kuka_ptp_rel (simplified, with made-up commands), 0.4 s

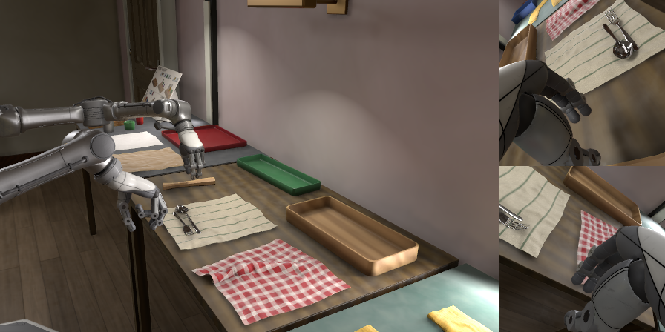R joints 14 97 0 110 -94 67 -154, 520 -440 138, 0 0 -100, 100 0 0, 32, tips 15 27 135, 25 75 135, 6 74 135, -11 44 71. L joints 79 39 -59 76 101 -63 -28, 750 41 69, 2 -5 -100, -23 97 -5, 42, tips 14 -22 134, 26 -80 136, 7 -80 135, -11 -43 71. Torso joints 551. Base. Camera 426 -1424 626, 33 88 -34, 94 -35 1

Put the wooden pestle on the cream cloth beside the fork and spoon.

R: PTP_REL {A1 0.60, A2 0.31, A3 0.13, A4 -0.27, A5 0.61, A6 0.55, A7 -0.21}
L: PTP_REL {A1 1.82, A2 -2.87, A3 3.73, A4 -13.70, A5 8.06, A6 -11.75, A7 -20.89}
L: GRIP(42.2)
SET_torso({t1 -6.2})
